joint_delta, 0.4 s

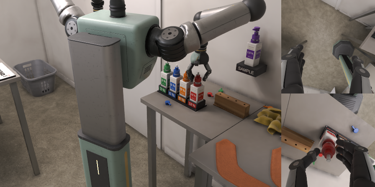R joints 117 44 -122 125 -69 8 62, 432 -214 1026, 0 1 -100, -27 96 1, 44, tips 0 -32 145, 23 30 146, 0 30 147, -23 29 146. L joints -16 128 14 114 -68 31 -140, 442 427 1157, 0 0 -100, 0 -100 0, 126, tips 0 76 145, 23 -74 147, 0 -74 147, -23 -74 147. Torso joints 812. Base. Camera -917 -717 1720, 74 47 -48, 53 -85 -3

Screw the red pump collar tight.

R525485469500524507001499t500500500i500500500m500500500r500500500 L501500500499499501499500 B500500500
